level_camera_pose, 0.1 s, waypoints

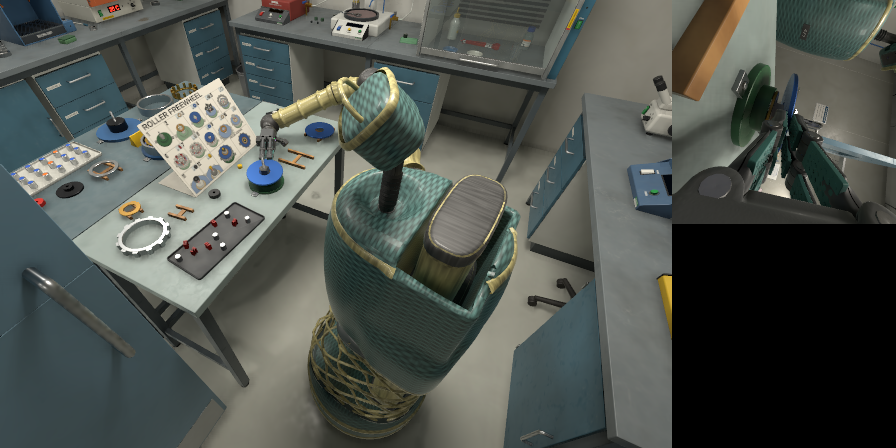R -269 773 1064, 6 6 -100, 1 -100 -6, 6. Base. Camera 837, 1 74 68, 100 -2 0
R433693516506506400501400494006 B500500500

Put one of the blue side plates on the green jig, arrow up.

R433696516506506400501400494000
